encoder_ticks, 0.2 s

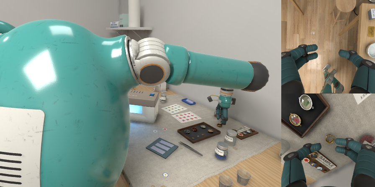R joints 44 80 -38 73 86 -76 2, 455 -559 791, 0 0 -100, 100 -1 0, 32, tips 0 -25 130, 12 24 132, -12 25 132. L joints 58 120 -47 135 -99 66 -2, 378 441 983, 34 25 -91, 64 -77 2, 50, tips 0 34 131, 12 -32 132, -12 -33 132. Torso joints 451. Base. Camera -426 -311 1226, 92 19 -33, 20 -98 1
2547,2962,1613,2884,3026,1179,2076,32,0,-25,130,12,24,132,-12,25,132,2705,3410,1514,3589,917,2794,2020,50,0,34,131,12,-32,132,-12,-33,132,451,0,0,2048

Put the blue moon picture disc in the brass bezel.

2504,3009,1635,2876,3068,1188,1933,30,0,-25,130,12,23,131,-12,24,131,2704,3409,1514,3589,916,2795,2020,50,0,34,131,12,-33,132,-12,-33,132,451,0,0,2048
